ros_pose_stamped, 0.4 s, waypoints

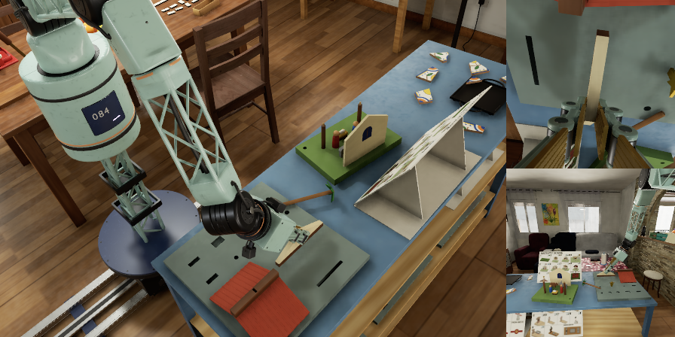R 881 110 106, 1 57 -82, -100 1 0, 13. Camera 1349 -369 1064, -55 43 -72, 70 71 -11
pose: {position: {x: 0.8812, y: 0.1099, z: 0.1065}, orientation: {x: -0.672, y: 0.677, z: 0.210, w: 0.213}}
gripper: {position: 0.0128}

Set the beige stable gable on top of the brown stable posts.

pose: {position: {x: 0.7873, y: 0.2231, z: 0.1521}, orientation: {x: -0.656, y: 0.693, z: 0.208, w: 0.215}}
gripper: {position: 0.0000}
